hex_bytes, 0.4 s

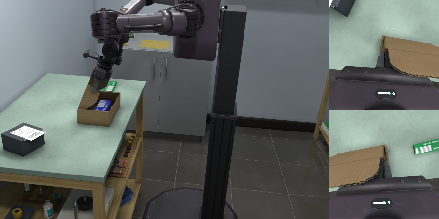R -264 657 1760, -37 93 4, 19 3 98, 2. L -287 657 1558, -37 93 4, 4 -3 100, 2. Base. Camera 1652, 2 43 90, 100 -4 0

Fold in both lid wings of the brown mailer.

65D81F8C8859BA580CFF865D7E28BF7ABB8A7EEFFF800800800
